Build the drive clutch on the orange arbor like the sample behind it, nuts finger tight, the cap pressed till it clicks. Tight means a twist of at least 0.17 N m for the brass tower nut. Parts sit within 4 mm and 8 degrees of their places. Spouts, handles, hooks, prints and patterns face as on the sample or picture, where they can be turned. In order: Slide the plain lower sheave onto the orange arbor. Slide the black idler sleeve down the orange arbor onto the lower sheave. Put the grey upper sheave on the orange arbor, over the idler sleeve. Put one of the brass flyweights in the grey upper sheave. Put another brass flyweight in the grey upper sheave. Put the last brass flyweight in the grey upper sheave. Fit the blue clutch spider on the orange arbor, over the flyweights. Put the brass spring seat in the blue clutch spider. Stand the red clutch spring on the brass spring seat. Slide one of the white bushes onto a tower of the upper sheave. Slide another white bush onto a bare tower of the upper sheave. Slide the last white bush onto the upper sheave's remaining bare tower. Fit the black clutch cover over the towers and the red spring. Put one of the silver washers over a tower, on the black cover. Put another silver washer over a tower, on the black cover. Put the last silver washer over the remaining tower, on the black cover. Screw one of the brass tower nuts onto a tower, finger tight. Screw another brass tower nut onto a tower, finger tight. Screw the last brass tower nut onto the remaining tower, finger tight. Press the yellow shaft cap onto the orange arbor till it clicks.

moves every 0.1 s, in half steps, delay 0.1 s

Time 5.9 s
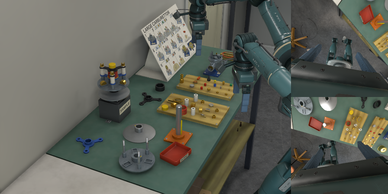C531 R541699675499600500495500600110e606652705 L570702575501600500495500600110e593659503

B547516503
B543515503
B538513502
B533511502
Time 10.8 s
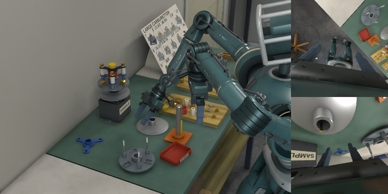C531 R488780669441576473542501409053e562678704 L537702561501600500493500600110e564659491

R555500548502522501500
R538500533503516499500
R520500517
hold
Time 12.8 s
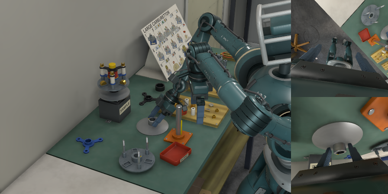C531 R500791678438576482529501404047e565684708 L537702561501600500493500600110e564659491

R500500500500500500460
R500500500500500500461
R500496500
R500480500
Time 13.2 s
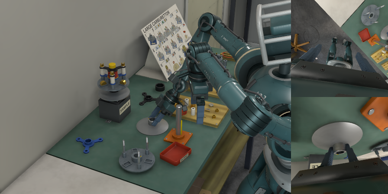C531 R500791678438577482529501404038e565684708 L537702561501600500493500600110e564659491

R500456500
R498424499501494503500
R499400497501490503500
R499388497499486502500
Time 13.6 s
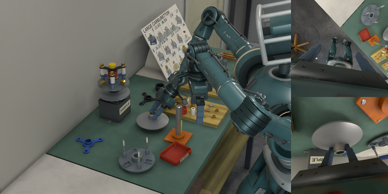C531 R500777678439577479533501406038e571672707 L537702561501600500493500600110e564659491

R501386498500484500500
R501388498502484501500
R501390494501482503500
R510394483499476502500
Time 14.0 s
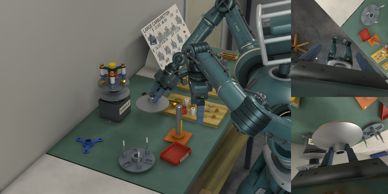C531 R500754677442577472544500410038e585660705 L537702561501600500493500600110e564659491

R523404470499468502500
R546440444502456501500
R567476422502446501500e538520519
R574496414500440500500e523530524
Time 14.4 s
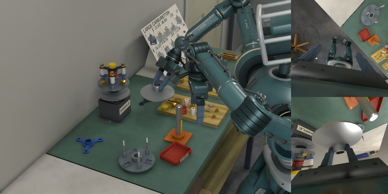C531 R509741666454577456570501428038e597660708 L537702561501600500493500600110e564659491

R570500421497438501500e510536525
R551500444497434501500e493550531
R533498469500432500500
R520498487500430500500
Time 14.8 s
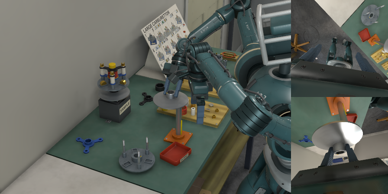C531 R521742653480577440595501469038e596670713 L537702561500600500493500600110e564659491

R515498491499430502500
R513498494497430501500e440526498
R514498497500430500500
R514496497500430500500
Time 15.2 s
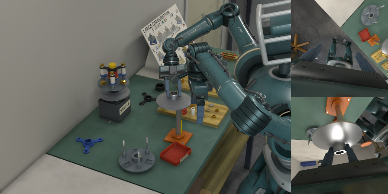C531 R524742653513577438598500521038e583676713 L537702561500600500493500600110e564659491

R513496498499430502500
R513498501497430501500
R513498501498430499500
R511498502500430500500
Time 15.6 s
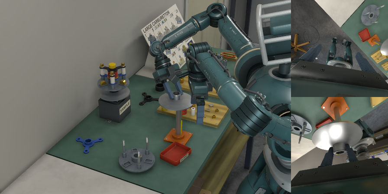C531 R527742653543577453574500568038e568673705 L537702561500600500493500600110e564659491

R510498504499430502500
R510498506499430502500
R509496508500430500500
R507496507500430500500
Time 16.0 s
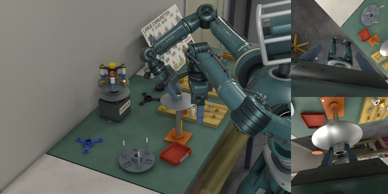C531 R529742654560578481529501596038e557671696 L537702561500600500493500600110e564659491

R506498506500432500500e466486456
R504498505500440500500
R501496506501452498500
R501498503499474497500
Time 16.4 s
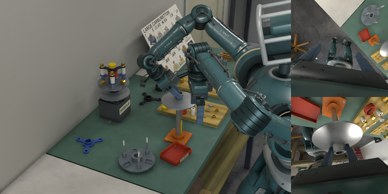C531 R530742655562577510484500599038e552668688 L537702561501600500493500600110e564659491

hold
R500498500500500500500
hold
R500496500
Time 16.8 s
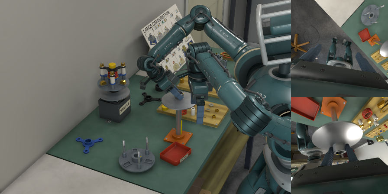C531 R530742655562577512481500598038e551669688 L537702561501600500493500600110e564659491

R501496506 B500501502
R504498512500502500500 B500503504
R506498518500504500500 B500505507
R509496524500504500500 B500506510
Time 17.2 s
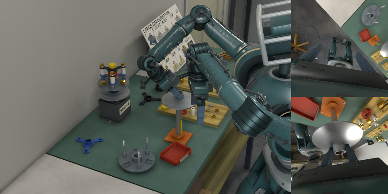C531 R530742656562577511481500598038e552669688 L538702559501600500492500600110e565659489

R511496532500504500500 B499508514
R514496539500506500500 B499510516
R516496543501508498500 B500511518
R516496547501508498500 B500512519
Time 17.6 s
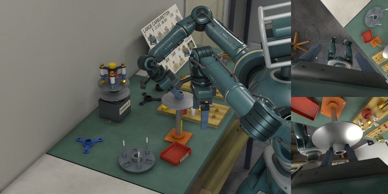C531 R530742656562578512481500598038e553670688 L540702551501600500488500599110e571659483

R515496552501508498500 B499513521
R519496554500508500500 B499513522
R520496555500510500500 B499514523
R518496555500510500500 B500514523
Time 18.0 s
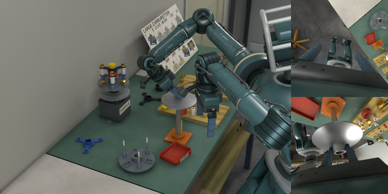C531 R530742656562577511481501598038e555673687 L543702540501600500481500598110e578659474

R519496554500508500500 B500514523
R520496552500508500500 B500513522
R518496551501508498500 B499513520
R516498547501508498500 B499512519
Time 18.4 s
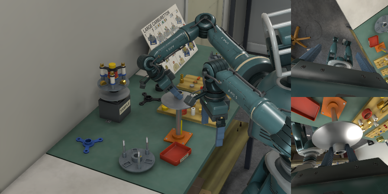C531 R530742655562577511481501598038e558678685 L547702529501600500475500597110e587659465

R514498542500506500500 B499511517
R511496535500504500500 B500509515
R509496531502504501500 B500507513
R507496523503504499500 B500506510
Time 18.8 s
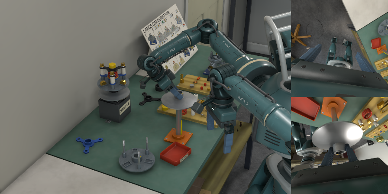C531 R530742655562578512481500598038e560683684 L551702522501600500470500595110e593659460

R507498516 B500504507
R502498508500502500500 B500502504
hold
hold
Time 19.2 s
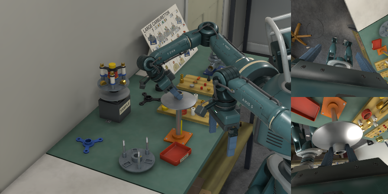C531 R530742655562578512481500598038e560685684 L552702519501600500469500595110e595659458

R500496500
hold
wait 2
R503514499e498494496
R506528499e496490495
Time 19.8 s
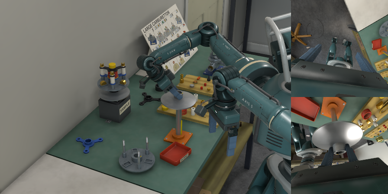C531 R530743655562578512481500598038e560685684 L551702520501600500469500595110e595659458

R504528498499500497500e494492494
R501524498e493498496
R500524500e494506499
R500526500e494504499
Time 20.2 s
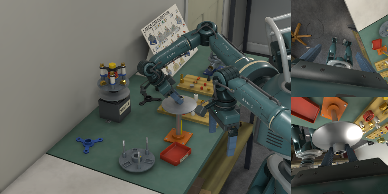C531 R530749655563577512481501598038e558685683 L551702520501600500469500595110e595659458

R500540500e489506495
R498552499e484506492
R498556499e484508492
R498552499e481504488
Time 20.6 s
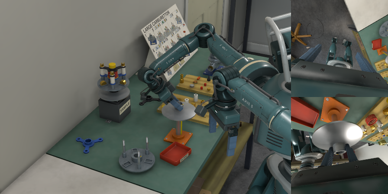C531 R530759655563577512481501598038e555686681 L551702520501600500469500595110e595659458

R500540500e485504491
R501526498e488502493
R499522497
R498526499
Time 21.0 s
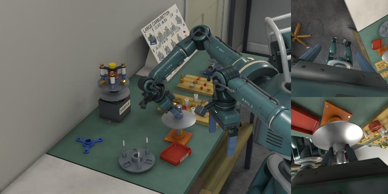C531 R530768655563577512481501598038e552687679 L551702520501600500469500595110e595659458

R500540500
R500552500
R500556500
R498552499
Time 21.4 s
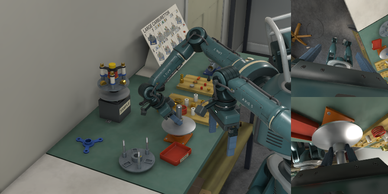C531 R530778655563577512481500598038e547690676 L551702520501600500469500595110e595659458

R499538497
R501522498
R500508500
hold
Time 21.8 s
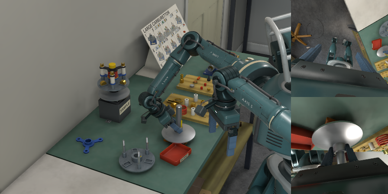C531 R530785655563577512480501598038e544691674 L552702520501600500469500595110e595659458

hold
R500502500502502501526
hold
hold
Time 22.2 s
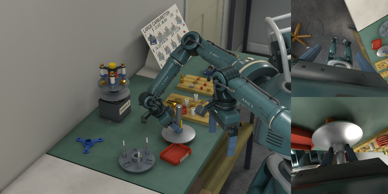C531 R530785655562577512481501598047e544692674 L552702520501600500469500595110e595659458

hold
hold
R500500500
R500498500
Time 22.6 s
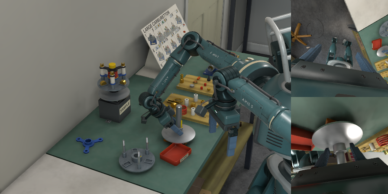C531 R530785655562577512481500598064e544692674 L552702520501600500469500595110e595659458

R500480500
R500458500
R501428503500502500500
R501406506500504500500
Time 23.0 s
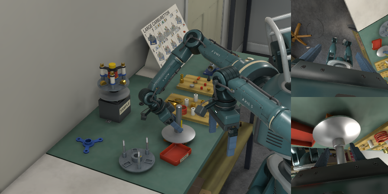C531 R530777655562577511482500598064e549689678 L552702519501600500469500595110e595659458

R500394507500508500500
R500394512501516498500
R498400522499528497500e546480521
R498414534499542497500e542462512
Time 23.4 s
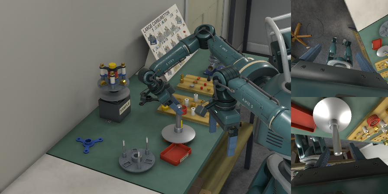C531 R530755658563578503494501600064e560686684 L552702520501600500469500595110e595659458

R495446546501558498500e539476512
R492484554501568498500e537496516
R490510558499572497500e529502513
R488520558500572500500e523498509
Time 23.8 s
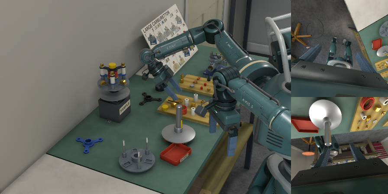C531 R528749668558577473541501591064e568683687 L552702520501600500469500595110e595659458

R487526560500570500500e517498506
R486526562500570500500
R486526562501572498500
R484526563503572499500
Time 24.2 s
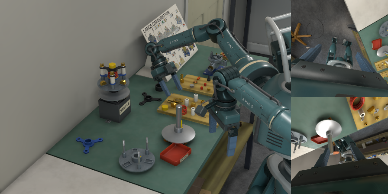C531 R525755682537576447582501558064e571684688 L552702520501600500469500595110e595659458

R483526565502570501500
R482526567500570500500
R482526567500572500500
R481526568500572500500
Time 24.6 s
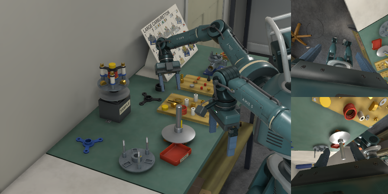C531 R522761696505576436600500508064e574686690 L552702520501600500469500595110e595659458

R482524571502570501500
R484526572500570500500
R483526574500572500500
R482526576500572500500
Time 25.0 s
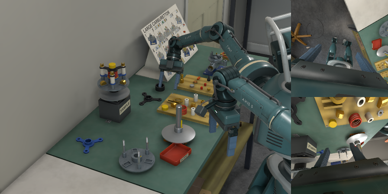C531 R518766711471576442590500456064e576688691 L552702520501600500469500595110e595659458

R483524577501572498500
R486524576501570498500
R487526579502570501500
R487526579502570501500
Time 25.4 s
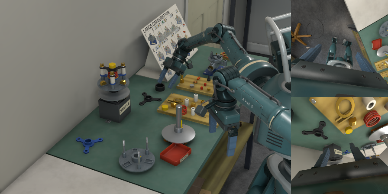C531 R515771728447577465555500416064e577690692 L552702519501600500469500595110e595659458

R484524575500570500500
R479524572500568500500
R483524574500568500500
R489526578500570500500
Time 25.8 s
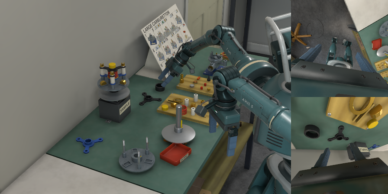C531 R511777744436577496506500400064e577692692 L552702519501600500469500595110e595659458

R494528578500572500500
R496526575500568500500
R497520562501554498500
R497514543503540499500
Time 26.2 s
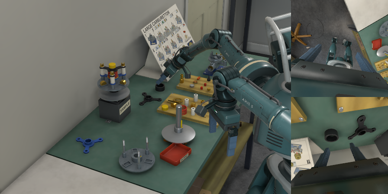C531 R511782760442577526459500409064e574696692 L552702520501600500469500595110e595659458

R499508521502522501500
hold
hold
R500500500
hold
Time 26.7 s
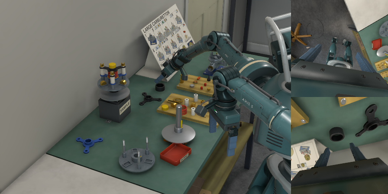C531 R511783763444577532450500413064e573697692 L552702520501600500469500595110e595659458

R500502500
R500516500
R500532500501500498500
R500548500
R499550502
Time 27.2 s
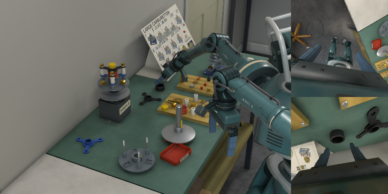C531 R511788763445577532450501413064e572703692 L552702520501600500469500595110e595659458

R499542502
R500526500
R502512501
hold
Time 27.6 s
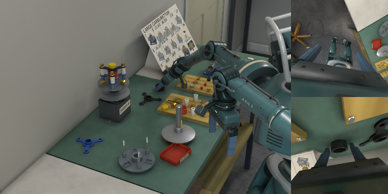C531 R511796763445577532451501413064e571709691 L552702520501600500469500595110e595659458

hold
hold
R500500500500500500478
hold
hold
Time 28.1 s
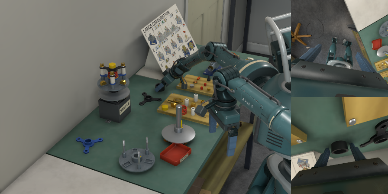C531 R511796763445577532450501413057e571709691 L552702520501600500469500595110e595659458

hold
hold
hold
R498490499
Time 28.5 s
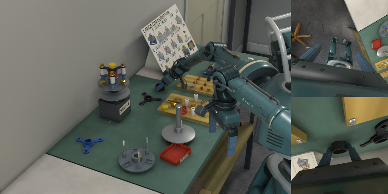C531 R511796763445577532450501413049e571709691 L552702520501600500469500595110e595659458

R498472499
R501448491500496500504
R506428468500488500500
R508426441500478500500
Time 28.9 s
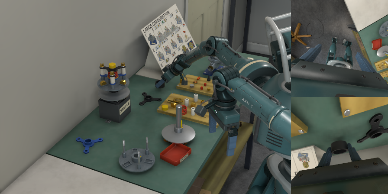C531 R511786760444577530454501411049e573698692 L551702520501600500469500595110e595659458

R512442416498468499500e535408493
R514458401498462499500e541422490
R515462396500460500500e546434491
R516462395499460502500e545440488
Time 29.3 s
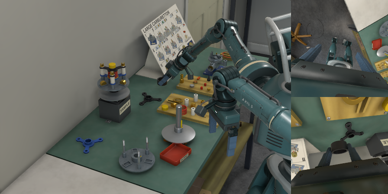C531 R514775741438577515477501403049e582680690 L552702520501600500469500595110e595659458

R516462395497458501500
R516464395498458499500
R516464395500460500500
R517462393499460502500
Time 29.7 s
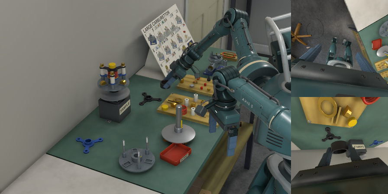C531 R517767718436577496507501400049e590669686 L551702520501600500469500595110e595659458

R518462394497458501500
R517462396498458499500
R517464396500460500500e513458471
R518464394500460500500
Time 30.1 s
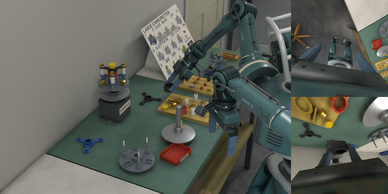C531 R521759696440577478535501407049e596659681 L552702520501600500469500595110e595659458

R518462394498460499500
R518462394498458499500
R519464397499458502500
R521468398499460502500e506470471
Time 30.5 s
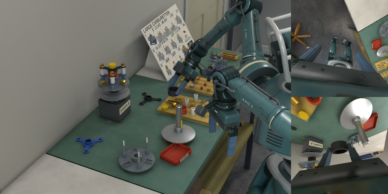C531 R525751674449577461562501421049e598652674 L552702520501600500469500595110e595659458

R521472400498462499500
R518480414498466499500
R513488437498474499500
R509494463499486502500
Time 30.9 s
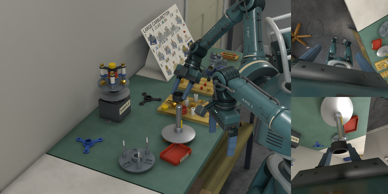C531 R529746656461577449579500439049e598647669 L552702519501600500469500595110e595659458

R502496485499494502500
R499498497
hold
hold
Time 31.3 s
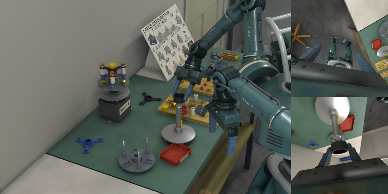C531 R529746654462576448581500441049e599647669 L552702520501600500469500595110e595659458

Re507504504
Re523516516
Re537530528
R502500501e542536531
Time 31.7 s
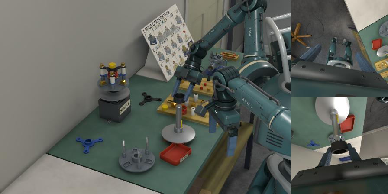C531 R529746654461576448581500441049e603650672 L552702519501600500469500595110e595659458

Re540538530
Re538542526
Re536544525
Re535546527
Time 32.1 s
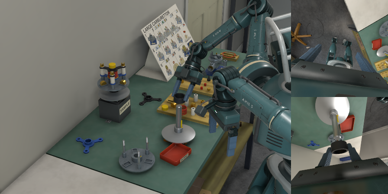C531 R529746654461576448581500441049e611659678 L552702519501600500469500595110e595659458

Re534550525
R503500499e533554523
Re531556522
R502500501499500497500e529560522
